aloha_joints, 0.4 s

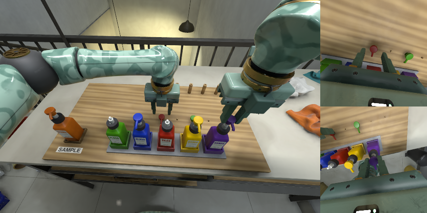R joints 110 47 -79 130 -118 123 44, 383 -171 194, 0 0 -100, -4 -100 0, 23. L joints 101 13 -94 91 121 -104 -71, 495 7 70, 0 0 -100, -2 -100 0, 47. Torso joints 236. Base. Head 2 50. Camera 188 3 465, 64 2 -77, 4 -100 0
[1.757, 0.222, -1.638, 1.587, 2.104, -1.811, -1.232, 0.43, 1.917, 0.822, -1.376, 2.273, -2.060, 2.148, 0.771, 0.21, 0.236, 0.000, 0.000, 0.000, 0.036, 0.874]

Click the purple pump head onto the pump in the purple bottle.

[1.756, 0.220, -1.638, 1.583, 2.105, -1.812, -1.234, 0.43, 1.875, 0.828, -1.396, 2.288, -2.094, 2.113, 0.790, 0.11, 0.236, 0.000, 0.000, 0.000, 0.035, 0.874]
